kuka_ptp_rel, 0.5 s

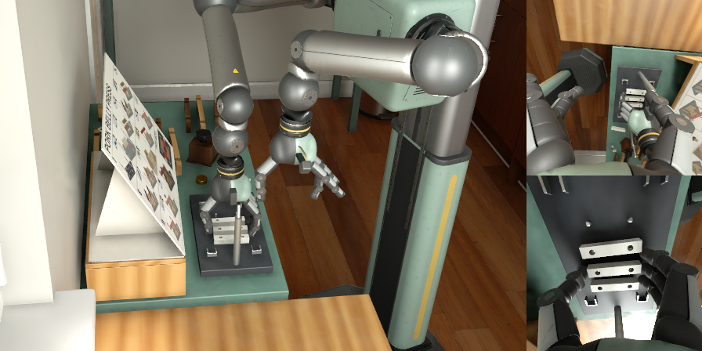R joints 94 -3 -120 86 -59 8 15, 470 60 38, -3 2 -100, -96 27 3, 77, tips 0 -48 145, 23 45 146, 0 47 146, -23 45 146. L joints 122 47 -118 130 -73 14 -25, 415 219 222, 0 0 -100, 96 -27 0, 93, tips 0 56 145, 23 -102 129, 0 -54 147, -23 -102 129. Torso joints 763. Base. Camera 1033 1304 1078, -38 -74 -55, -91 42 6

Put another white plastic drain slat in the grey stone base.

R: PTP_REL {A1 0.01, A2 0.02, A3 0.01, A4 0.05, A5 -0.01, A6 -0.03, A7 0.03}
R: GRIP(91.5)
R: SET_thumb({thumb_x 0.0, thumb_y -11.8, thumb_z -0.1})
R: SET_index({index_x 0.0, index_y 9.8, index_z -0.1})
R: SET_middle({middle_x 0.0, middle_y 10.0, middle_z -0.1})
R: SET_ring({ring_x 0.0, ring_y 9.6, ring_z -0.1})
L: GRIP(93.4)
